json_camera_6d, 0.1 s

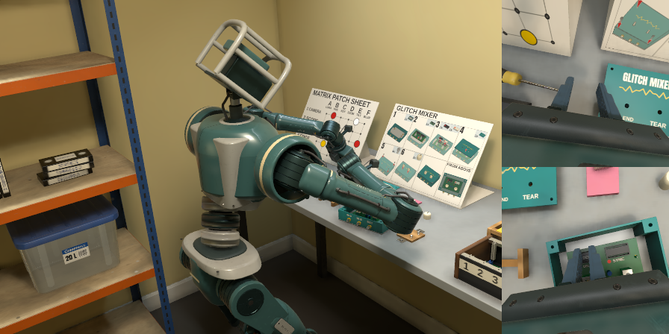R 395 128 1727, 43 65 63, 68 22 -70, 13. L 383 -1 2001, 45 63 63, 55 37 -75, 40. Base. Camera 828, -9 -93 -37
{"right": {"position": [0.395, 0.128, 1.727], "rotation": [0.594, -0.724, 0.351, 0.683, 0.223, -0.696], "gripper": 0.013}, "left": {"position": [0.383, -0.001, 2.001], "rotation": [0.708, -0.683, 0.182, 0.547, 0.366, -0.753], "gripper": 0.040}, "base": [0.000, 0.000, 0.000]}

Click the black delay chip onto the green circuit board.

{"right": {"position": [0.395, 0.123, 1.725], "rotation": [0.598, -0.720, 0.352, 0.683, 0.227, -0.695], "gripper": 0.013}, "left": {"position": [0.383, -0.002, 2.000], "rotation": [0.707, -0.683, 0.182, 0.547, 0.366, -0.753], "gripper": 0.040}, "base": [0.000, 0.000, 0.000]}
